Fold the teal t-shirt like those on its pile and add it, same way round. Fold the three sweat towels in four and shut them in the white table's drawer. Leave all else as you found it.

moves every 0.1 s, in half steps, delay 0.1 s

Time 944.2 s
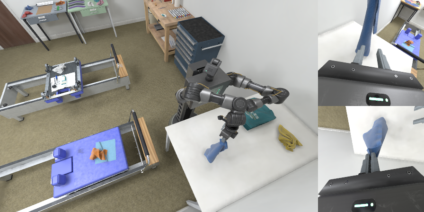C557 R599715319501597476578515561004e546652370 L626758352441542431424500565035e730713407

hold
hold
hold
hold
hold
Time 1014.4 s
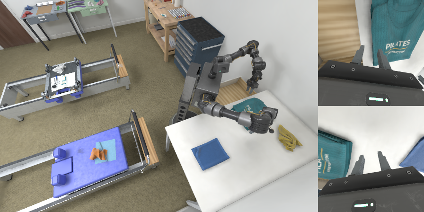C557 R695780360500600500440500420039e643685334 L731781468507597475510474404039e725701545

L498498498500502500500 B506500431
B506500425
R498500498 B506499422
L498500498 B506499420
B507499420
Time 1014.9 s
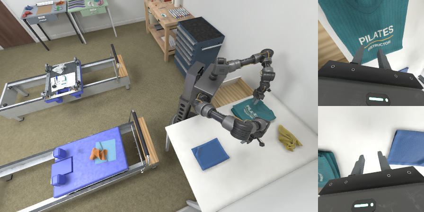C557 R668781337500600500422500437039e612686325 L731781433500597474485475405039e743701509

B506499421
B506499424
B506499430
B506500439
B504500448
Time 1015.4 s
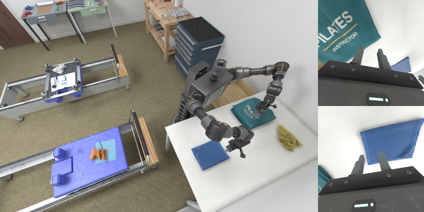C557 R633781321500600500408500461039e576686325 L719781395493597475459475412039e753701465

L502500504 B503500458
R502498502 B502500469
R504498502 B502500482
L502500502
R504500502 L504500502500498500500
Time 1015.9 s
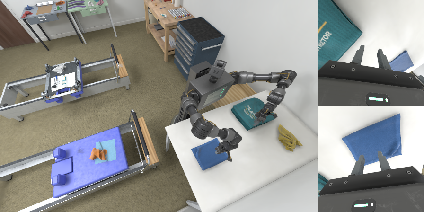C557 R614781316500600500403500474039e558686329 L710781378490597476447475419039e753701443

hold
hold
hold
hold
hold
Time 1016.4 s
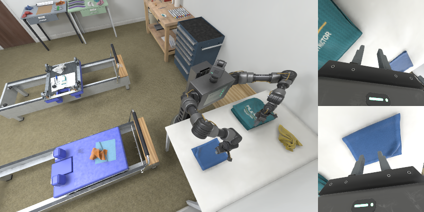C557 R615781317500600500403500475039e559686328 L711781379490597476448475419039e753701443

hold
R504500502 L484500496500504498500
R508502502 L462500490502508494500
R512506502498498500500 L440502482504514492500
R514510502 L424504476506516490500
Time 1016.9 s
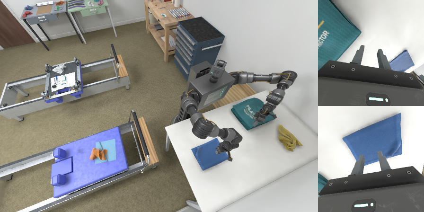C557 R616781317500600500403500474039e559686328 L707781378491597477445476420039e752700439

R518512502498498498500 L416506474506518490500
R520512500498498498500 L416508474506520488500e430478410
R520514502 L418510474504520488500e422480414
R522514502500498500500 L418510474504520488500
R522516500498498500500 L418510474504518490500
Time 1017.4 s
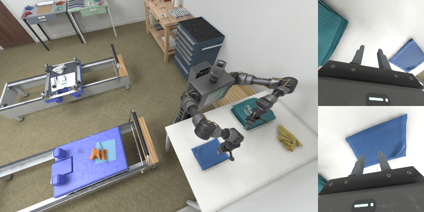C557 R620784317501600498404500473039e564688328 L687783371498598483431486429039e735694416

R524518500498496500500 L418512472506518490500
R524518500 L418514472506518490500
R524518498498498498500 L418516472504518492500
R524520498498496498500 L418518474502518496500e416506450
R526522498500496500500 L420522474502516498500
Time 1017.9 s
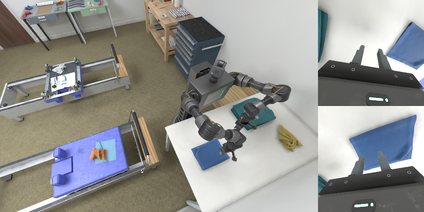C557 R626788317501600497404500470039e570691327 L666786363505599487419496441039e713694397

R528524496500496500500 L420526474504516500500
R528526496500496500500 L422530474504514500500
R528528494500496500500 L422534472502514500500
R528530494500496500500 L422536474502514500500
R530532492500496500500 L422538474502516500500
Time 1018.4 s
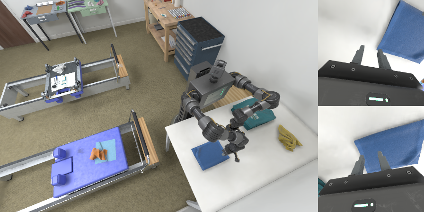C557 R633795316501600497406500467039e578696327 L645793356504599490412499453039e693700387

R530530492 L428538476502514500500
R526524494498498500500 L442532480502512500500
R518520496498498500500 L458524486502508500500
R510510498 L478512492500504500500
hold
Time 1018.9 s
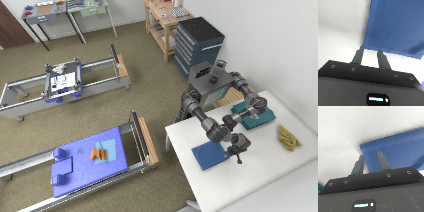C557 R640802314501600497407500464039e586702327 L628802350504600492407501463039e675707381

hold
hold
R498520500502498500500 L496520500500500502500
R496540500502498500503 L492542500502500502503
R496552498504500500500 L490552498504500502500e484536492
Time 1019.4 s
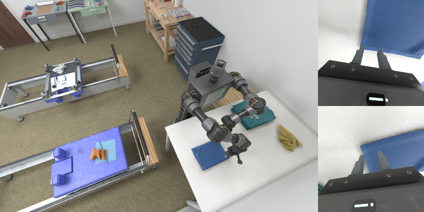C557 R641804314501600497407500464039e587703327 L627804350503600492407500464039e674709381

R498546498e500544490 L490546498504500502500e486528494
R498528500e500534492 L494528500
R500510502 L498510502
hold
hold
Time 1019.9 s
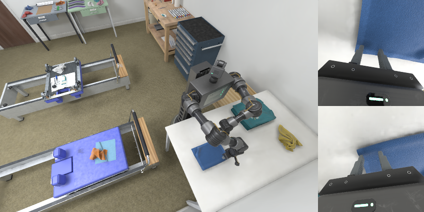C557 R640813314501600499407500464042e587712325 L625813350502600495407500464042e672715380

hold
hold
R500502500 L500502500
R500506500 L500506500
R500510500 L500510500502500500500
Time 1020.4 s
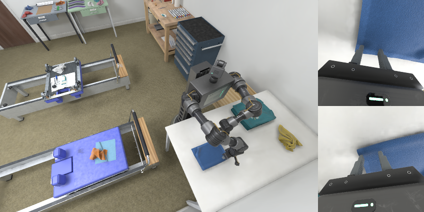C557 R640813314501600499407501464042e587712325 L625813350502600494407499464042e672715380

R500512498 L500512498
R500512498 L498512500
R500512500 L498512500
R500510502 L500512500
R500512500500500502500 L500512500
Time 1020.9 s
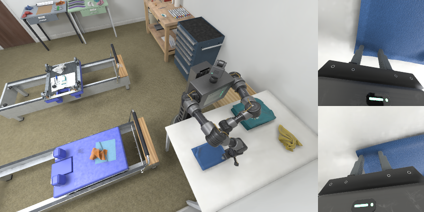C557 R640816314501600499407500464042e587714325 L625816349502600495407500464042e671718379

R500512500 L500510500
R500510502 L500510500
R500508500 L502508500
R500508500 L500508500
R500498500 L500500500
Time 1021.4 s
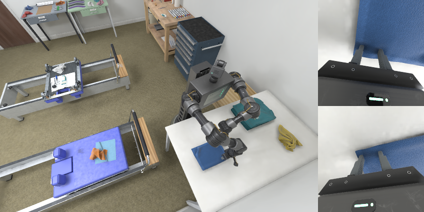C557 R640819314500600498407500464042e588716325 L625819349502600495407500464042e671720379

hold
hold
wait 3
R500502500
R500504500
L500504500
